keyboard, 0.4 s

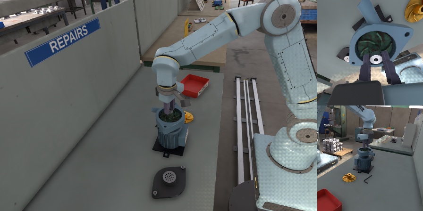R 9 462 573, -1 100 0, 63 0 78, 23. Camera 648, -3 61 79, 100 6 0

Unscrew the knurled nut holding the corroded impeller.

> d9 s1 q46 x8
